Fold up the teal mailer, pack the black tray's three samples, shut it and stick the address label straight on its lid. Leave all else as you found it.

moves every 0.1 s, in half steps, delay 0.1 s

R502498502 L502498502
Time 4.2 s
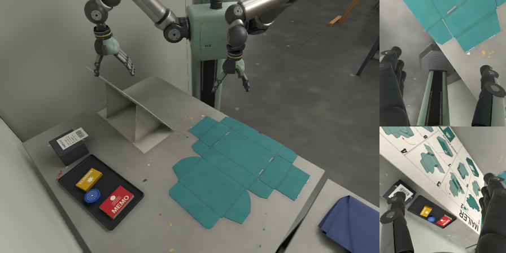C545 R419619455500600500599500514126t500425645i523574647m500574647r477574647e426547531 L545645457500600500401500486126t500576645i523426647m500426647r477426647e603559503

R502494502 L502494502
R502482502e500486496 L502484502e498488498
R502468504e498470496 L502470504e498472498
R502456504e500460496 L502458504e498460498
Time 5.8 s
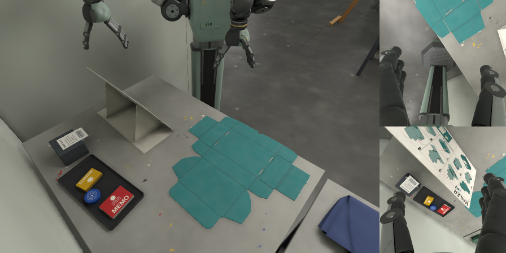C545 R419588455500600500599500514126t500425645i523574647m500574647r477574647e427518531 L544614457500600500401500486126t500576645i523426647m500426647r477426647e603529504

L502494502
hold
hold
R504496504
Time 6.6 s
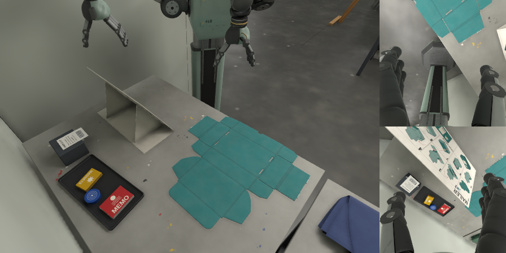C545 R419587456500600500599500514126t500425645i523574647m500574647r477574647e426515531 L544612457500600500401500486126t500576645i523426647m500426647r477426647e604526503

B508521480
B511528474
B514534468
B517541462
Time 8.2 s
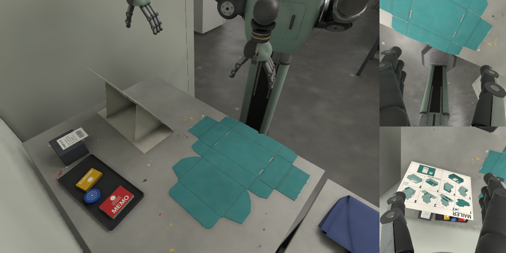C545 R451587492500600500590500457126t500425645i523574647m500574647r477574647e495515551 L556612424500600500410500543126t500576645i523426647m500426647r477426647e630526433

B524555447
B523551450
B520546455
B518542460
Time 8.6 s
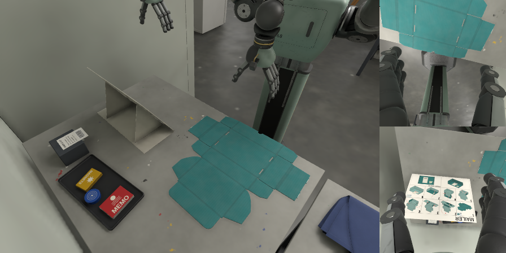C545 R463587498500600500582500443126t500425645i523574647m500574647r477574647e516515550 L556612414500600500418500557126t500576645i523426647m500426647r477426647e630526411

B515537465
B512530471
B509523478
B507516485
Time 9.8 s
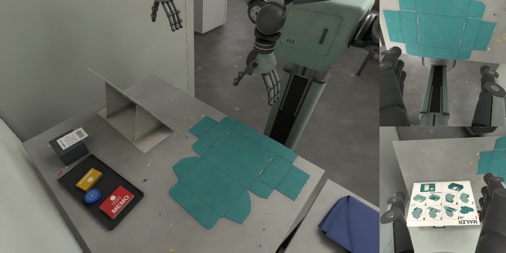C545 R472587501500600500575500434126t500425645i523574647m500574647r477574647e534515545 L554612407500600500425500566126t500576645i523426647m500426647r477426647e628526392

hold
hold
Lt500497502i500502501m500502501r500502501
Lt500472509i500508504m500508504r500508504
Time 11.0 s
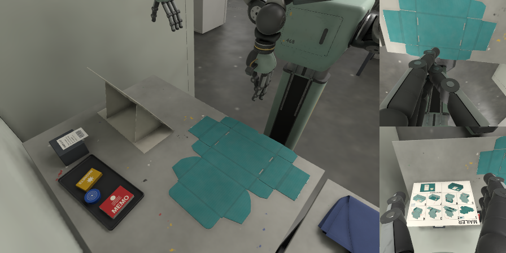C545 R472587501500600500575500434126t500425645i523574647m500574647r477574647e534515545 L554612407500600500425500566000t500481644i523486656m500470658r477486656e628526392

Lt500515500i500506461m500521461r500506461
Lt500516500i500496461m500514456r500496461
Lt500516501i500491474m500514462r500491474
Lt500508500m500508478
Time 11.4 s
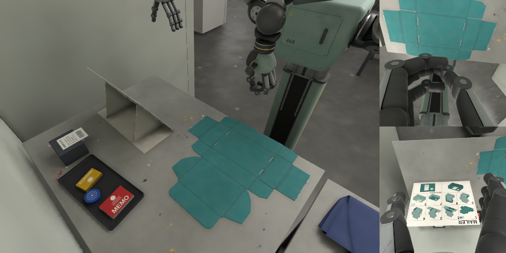C545 R472587501500600500575500434126t500425645i523574647m500574647r477574647e534515545 L554612407500600500425500566000t500493644i523496617m500484625r477496617e628526392

Lt500508500i500495497r500495497
Lt500505501i500498496m500500497r500498496
Rt500503501i500499501m500499501r500499501
Rt500522508i500492504m500492504r500492504
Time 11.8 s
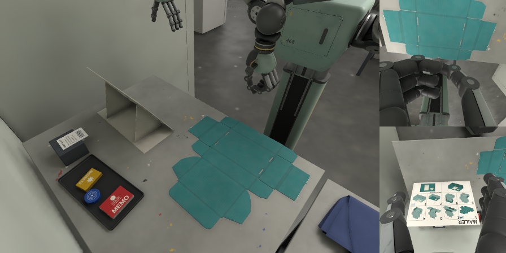C545 R472587501500600500575500434126t500425645i523574647m500574647r477574647e534515545 L554612407500600500425500566000t500500643i523490610m500487611r477490610e628526392

Rt500556510i500470509m500470509r500470509 Lt500500501m500501498
Rt500586500i500447509m500447509r500447509
Rt500598480i500446506m500446506r500446506
Ri500463501m500463501r500463501 Lt500499501m500501500
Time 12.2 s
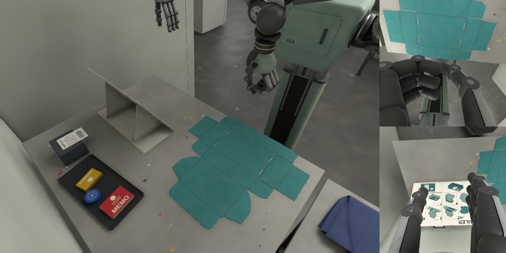C545 R472587501500600500575500434045t500478656i523541656m500541656r477541656e534515545 L554612407500600500425500566000t500501644i523489608m500488609r477489608e628526392

Rt500544478 Lm500501500
Rt500516490i500492499m500494499r500492499
Rt500509493i500491494m500480494r500491494
Rt500496498i500492480m500477479r500492480
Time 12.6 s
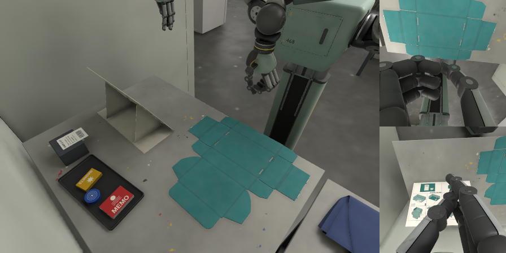C545 R472587501500600500575500434000t500520644i523514656m500531658r477514656e534515545 L554612407500600500425500566000t500500645i523489608m500489608r477489608e628526392

Rt500484501i500495462m500477460r500495462
Rt500481500i500504458m500486458r500504458
Rt500481502i500508474m500487465r500508474
Rm500491475
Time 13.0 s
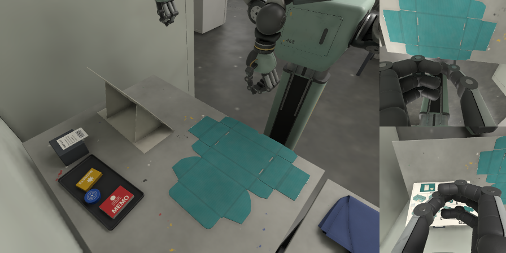C545 R472587501500600500575500434000t500507643i523505616m500516626r477505616e534515545 L554612407500600500425500566000t500500645i523489608m500489608r477489608e628526392

Rt500493501i500505497r500505497
Rt500497501i500503497m500500496r500503497
Ri500502497m500499498r500502497 L508506496500488500500e500500500
Rm500499498 L519522491500460500500e509504488
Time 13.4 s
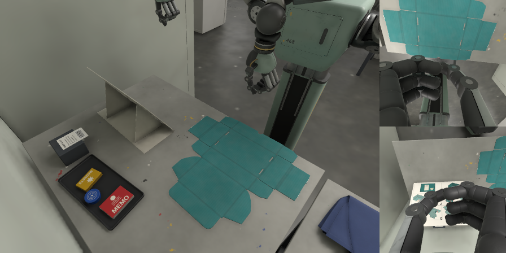C545 R472587501500600500575500434000t500499644i523511609m500513610r477511609e534515545 L554613407500600500424500565000t500500645i523489608m500489608r477489608e628526392

Rt500501500 L529536488500436500500e512518473
Rm500499499 L533542486500426500500e510530460
Rt500501500 L531542486500424500500e510536459
Rt500501501m500499500 L531542486500424500500e510536460
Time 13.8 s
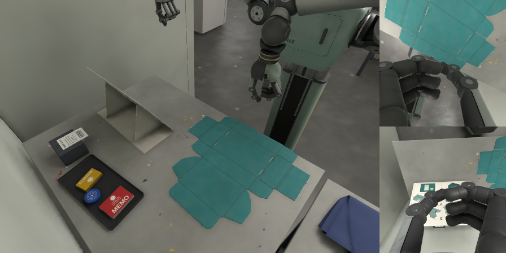C545 R472587501500600500575500434000t500499644i523511608m500512609r477511608e534515545 L560621404500600500403500523000t500500645i523489608m500489608r477489608e630529386

L531542486500426500500e514526471
L531542486500426500500e515516479
L533544488500424500500e513524475
L531544488500426502500e514536467
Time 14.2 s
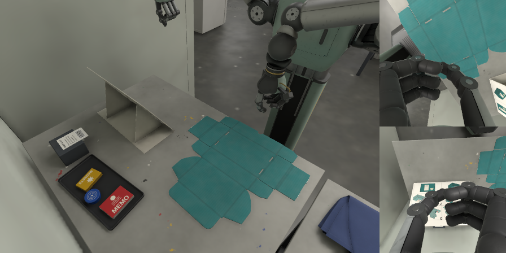C545 R472587501500600500575500434000t500500645i523511608m500512609r477511608e534515545 L566631401500600500405500467000t500500645i523489608m500489608r477489608e634535380

L531548486502426502500e516542465
L531548484504426502500e518542467
L531550486504424502500
L531552486504426502500
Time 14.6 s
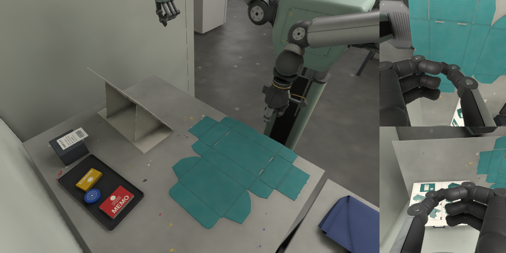C545 R472587501500600500575500434000t500500645i523511608m500512609r477511608e534515545 L572642398499600502438500421000t500500645i523489608m500489608r477489608e638543372

L531552486504428504500
L533556486504424506500
L533556488506424506500e534546472
L531558488506426506500
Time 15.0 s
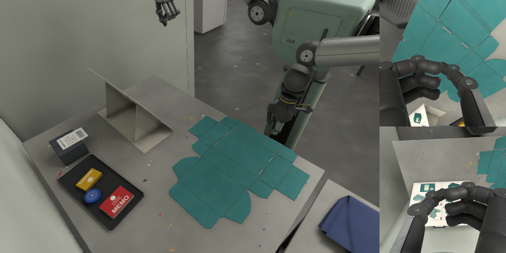C545 R472587501500600500575500434000t500500645i523511608m500512609r477511608e534515545 L579654395494600503490502401000t500500645i523489608m500489608r477489608e644554364

L531556486506428506500
L531558486506426506500
L531558486506424506500
L531558488506426506500
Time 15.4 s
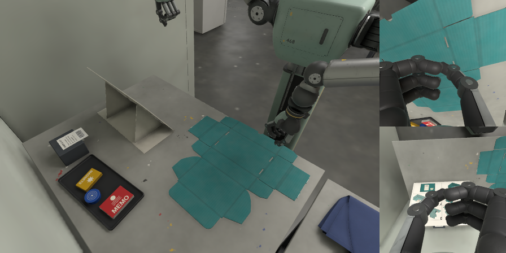C545 R472587501500600500575500434000t500500645i523511608m500512609r477511608e534515545 L585667392488599502544507411000t500500645i523489608m500489608r477489608e652565359

L527548489506438504500
L516526495502466502500
L506506498
hold
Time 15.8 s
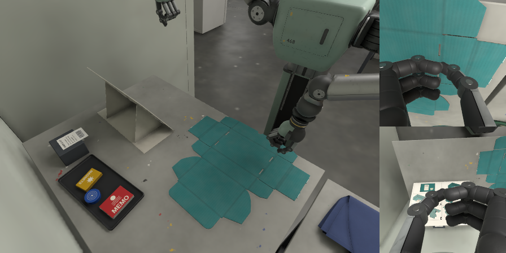C545 R472587501500600500575500434000t500500645i523511608m500512609r477511608e534515545 L589676390486599500573510433000t500500645i523489608m500489608r477489608e657574357

hold
hold
hold
L504498500
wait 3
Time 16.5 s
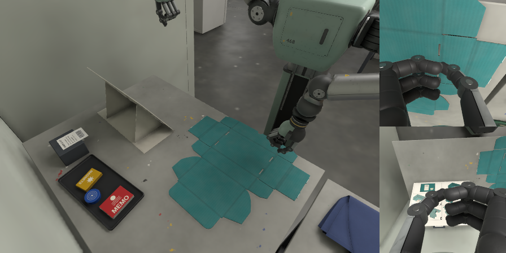C545 R472587501500600500575500434000t500500645i523511608m500512609r477511608e534515545 L589675390486599499573510432000t500500645i523489608m500489608r477489608e657574357

R504498502
R502502508500502500500 L504498500
R499506518498506500500
R496510528496510500500
R496518540496512500500
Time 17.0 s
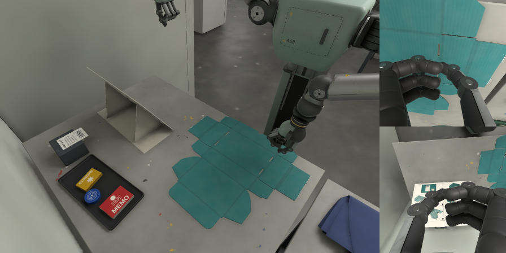C545 R471588504501600499573499431000t500500645i523511608m500512609r477511608e534516547 L589675390486599499573510432000t500500645i523489608m500489608r477489608e657574357

R495526548494516498500e496520536
R495534552492518498500e498524542
R495544554492520496500e495532548
R499554554492522496500e491540552
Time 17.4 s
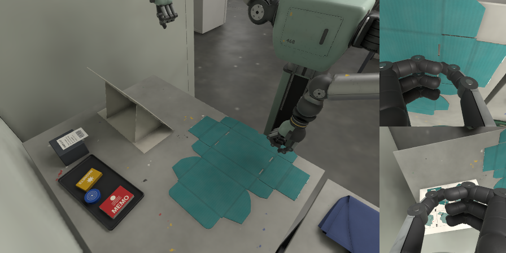C545 R470595514502600494564494423000t500500645i523511608m500512609r477511608e533520556 L589675390486599499573510432000t500500645i523489608m500489608r477489608e657574357

R503566554490524493500e491550558
R507578548490524491500
R512588537491522489500
R519598521489520487500
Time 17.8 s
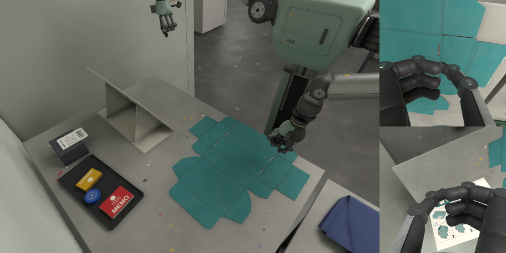C545 R470611525506599485548484414000t500500645i523511608m500512609r477511608e532531569 L589675390486599499573510432000t500500645i523489608m500489608r477489608e657574357

R524608505489518485500
R531614488489516485500e476590537
R538618466489514483500e472600529
R545614444489510483500e469598514
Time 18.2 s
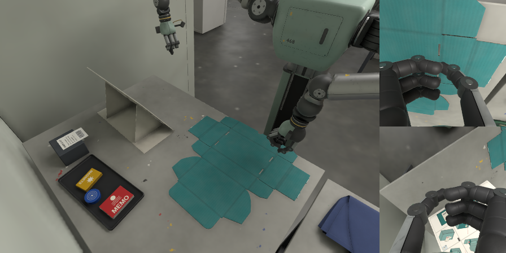C545 R475635524515596475534471410000t500500645i523511608m500512609r477511608e528549580 L589675390486599499573510432000t500500645i523489608m500489608r477489608e657574357

R554612423491506483500e462602498
R559600405493502486500e461600488
R566592391493498486500e455600472
R573580380495494488500e454592455
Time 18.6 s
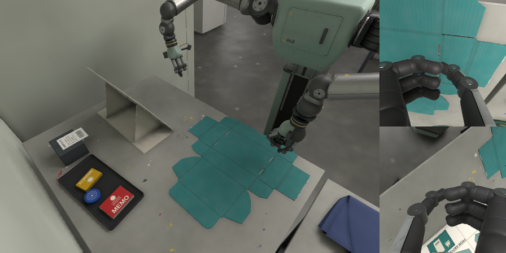C545 R487659506526591468526461411000t500500645i523511608m500512609r477511608e521571580 L589675390486599499573510432000t500500645i523489608m500489608r477489608e657574357

R577566372496490492500e453580443
R585556370496488494500e452568431 L502498500
R583538372496486498500e454550421
R587526379500484500500e455540409
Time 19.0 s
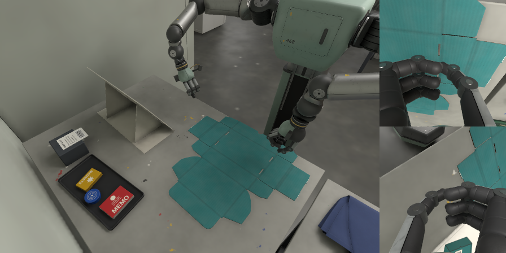C545 R504673478535588468530457415000t500500645i523511608m500512609r477511608e511589568 L589675390486599499573510432000t500500645i523489608m500489608r477489608e657574357

R584518388502482504500e459530404
R582510400502480508500e463512402
R579504412501482512500e468500398
R570500426503482514500e473486400
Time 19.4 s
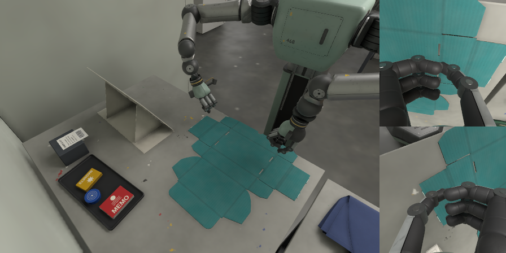C545 R522677454536590474543460419000t500500645i523511608m500512609r477511608e502595548 L589675390486599499573510432000t500500645i523489608m500489608r477489608e657574357

R563498439503484516500e479478401
R553496451503484518500e487472411
R544496460503486520500e491462411
R534496470503488520500e496460422
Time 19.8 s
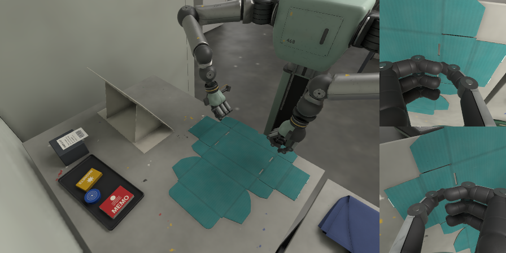C545 R535677442527594481558468425000t500500645i523511608m500512609r477511608e497590527 L589675390486599499573510432000t500500645i523489608m500489608r477489608e657574357

R523494479503488520500e500460430
R517494485501490520500e506456436 Le498498500
R511496489501492520500e507456442
R504494492501494518500e509462450
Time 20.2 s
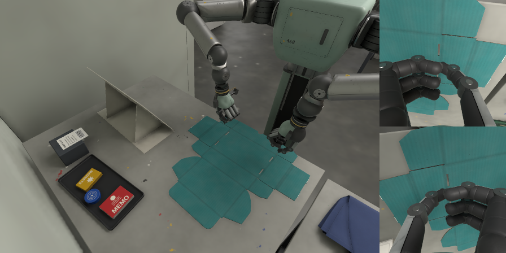C545 R539677438513598484567479429000t500500645i523511608m500512609r477511608e497581511 L589675390486599499573510432000t500500645i523489608m500489608r477489608e657574357

R500496496501494514500e510468459
R498496498501496512500
R498494498501496512500e508478472
R498496500500498508500
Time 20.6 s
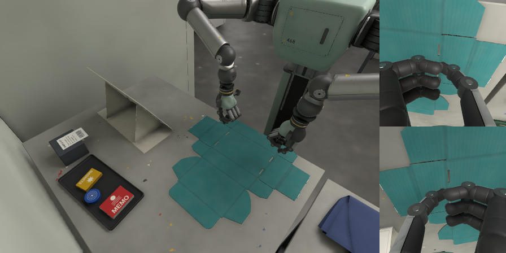C545 R539676436503599485572487432000t500500645i523511608m500512609r477511608e499574503 L589675390486599499573510432000t500500645i523489608m500489608r477489608e657574357

Re505488490
R500498502500500502500
hold
R502498502
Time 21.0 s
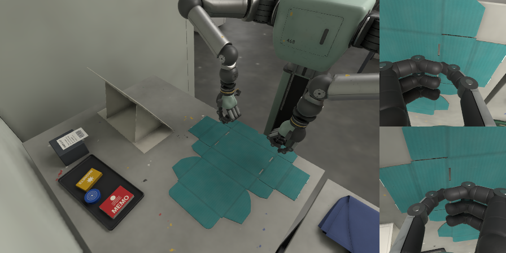C545 R538676436500599485573489432000t500500645i523511608m500512609r477511608e500571500 L589675390486599499573510432000t500500645i523489608m500489608r477489608e657574357

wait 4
R504498502
hold
R502498502
hold
hold
R502524500 L502526498
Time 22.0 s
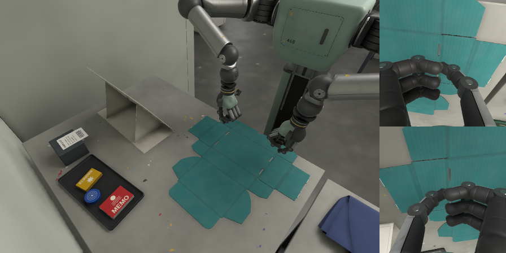C545 R539676436500599485573489432000t500500645i523511608m500512609r477511608e500570500 L589675390486599499573510432000t500500645i523489608m500489608r477489608e657574357

R502552498 L500552496
R502560496 L500558496
R502552496 L500552496500502502500
R502538500 L502540498
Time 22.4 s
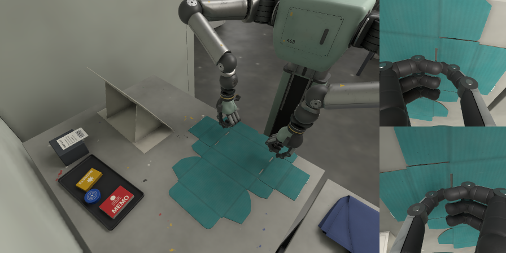C545 R539685436501599485573490432000t500500645i523511608m500512609r477511608e500577498 L589684389486599499573510432000t500500645i523489608m500489608r477489608e656580357

R502526502 L504526502
R502514502 L502512502
L500504500
hold
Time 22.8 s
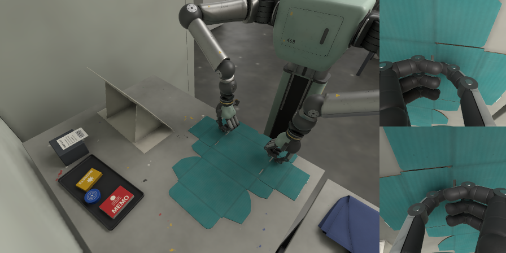C545 R538690436500599485572489432000t500502643i523511608m500512609r477511608e500580497 L589690389485599499572510432000t500499645i523489608m500489608r477489608e656584357

Rt500497503
Rt500496503 L498502502
R510506495t500495503 L494502508
R517504487t500495504 L487502513t500502501
R521502485t500495504 L485500515
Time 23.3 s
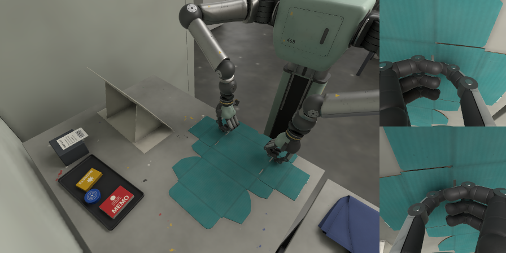C545 R539690435500599485572489432000t500502643i523511608m500512609r477511608e500580496 L589691389485599499572510432000t500499644i523489608m500489608r477489608e655584357

R519502487t500495504e510496470 L485500515
R509502488e507496478 L488500507
R501504486e505502486 L486500499502500500500
R491506481e502506492 L482502491t500497499
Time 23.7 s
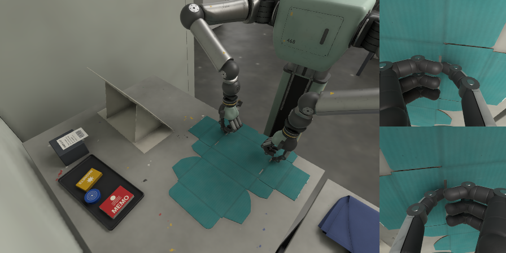C545 R541689433500599486573490432000t500497647i523511608m500512609r477511608e502579492 L587690391486599499572510432000t500503646i523489608m500489608r477489608e652584357

R485506477t500501500 L477502485t500496499
R483506479t500502500 L477502483t500495498
R485506479t500503499 L479502485t500494498
R489506483t500503499 L483502489t500494498
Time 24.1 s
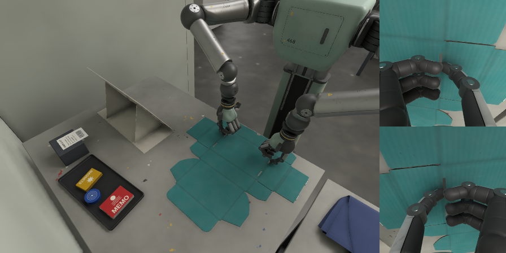C545 R538689429500599486573490432000t500496647i523511608m500512609r477511608e502579491 L583690387486599500572510432000t500504646i523489608m500489608r477489608e651584358

R493506488t500503499 L486502493t500493497
Rt500504498 L490502499
Rt500504498 Lt500493497
R502504494t500505498
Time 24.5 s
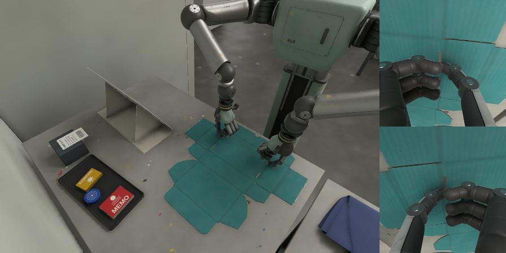C545 R536689427500599486573490432000t500497646i523511608m500512609r477511608e502579491 L581690385486599500572510432000t500502646i523489608m500489608r477489608e650584358

Rt500505498 Lt500492497
R502504494t500506497 L494502504t500492496
R498504498 L496502500t500491496
R496502502t500507497 L500500496
R494500506 L504498496t500492496
R494496508t500505498 L508494496e510492497
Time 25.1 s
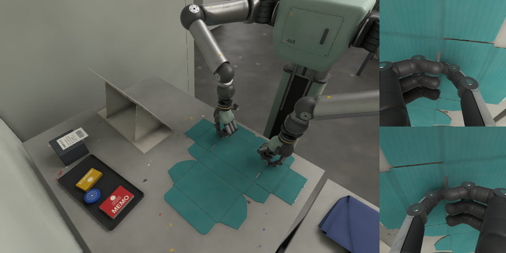C545 R535689428500599486573490432000t500500645i523511608m500512609r477511608e502579492 L582690384486599500572510432000t500499645i523489608m500489608r477489608e651584358

R493490510 L510486495e510486497
R495480510t500499500 L510480493t500503501
R506464508502504500500t500497501 L504470496t500505503
R522452505502512500500 L494460500502500500500t500506503
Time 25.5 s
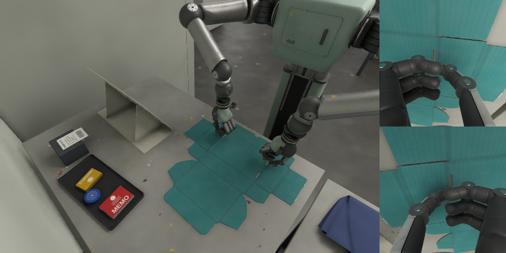C545 R533687429501599485573489432000t500504643i523511608m500512609r477511608e501578495 L583688383486599500572511432000t500494642i523489608m500489608r477489608e653582357

R550462505504528498500t500497501e512480471 L474466505506500498500t500504502
R574480508508542496500e521492445 L453478509508502494500
R584488507508546496500e528502433 L439488511510502495500
R586492507508548496500 L437494511512502495500
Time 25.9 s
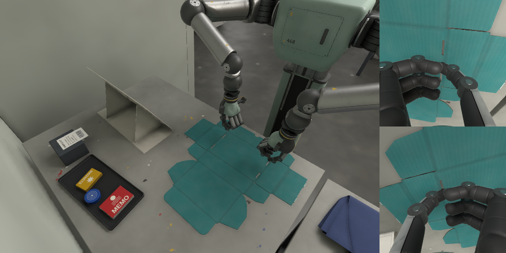C545 R543680431499599489558491419000t500501644i523511608m500512609r477511608e503574489 L577681383487599504572512432000t500499645i523489608m500489608r477489608e649579358

R588492509508548498500 L439494513512502495500
R590492511508548498500 L441494513512502495500
R588490509508548496500 L439494513512502495500
R582490506508546496500e539496442 L441494513510502497500
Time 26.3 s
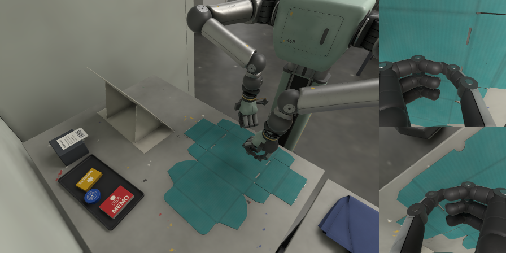C545 R562678433499600496525496403000t500500645i523511608m500512609r477511608e510576475 L564680385492599513572515432000t500500645i523489608m500489608r477489608e636579363

R550494507504530498500e530486462 L464496508506500498500
R518498503
hold
hold
